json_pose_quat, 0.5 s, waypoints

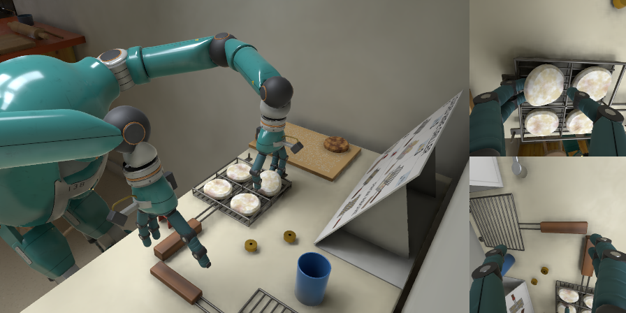R 551 -193 114, 27 -2 -96, -93 24 -27, 126, tips 0 -75 146, 12 74 147, -12 74 147. L 603 156 45, -2 -7 -100, -26 -96 8, 60, tips 0 39 145, 12 -38 147, -12 -38 147. Base. Camera 832 -554 608, -34 76 -56, 91 41 0
{"right": {"position": [0.551, -0.193, 0.114], "rotation": [0.105, -0.608, 0.782, -0.091], "gripper": 0.126, "thumb": [0.000, -0.075, 0.146], "index": [0.012, 0.074, 0.147], "middle": [-0.012, 0.074, 0.147]}, "left": {"position": [0.603, 0.156, 0.045], "rotation": [0.038, 0.991, -0.130, -0.005], "gripper": 0.060, "thumb": [0.000, 0.039, 0.145], "index": [0.012, -0.038, 0.147], "middle": [-0.012, -0.038, 0.147]}, "base": [0.000, 0.000, 0.000]}

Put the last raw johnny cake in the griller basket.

{"right": {"position": [0.551, -0.192, 0.114]}, "left": {"position": [0.605, 0.163, 0.072], "rotation": [0.038, 0.991, -0.130, -0.004]}}
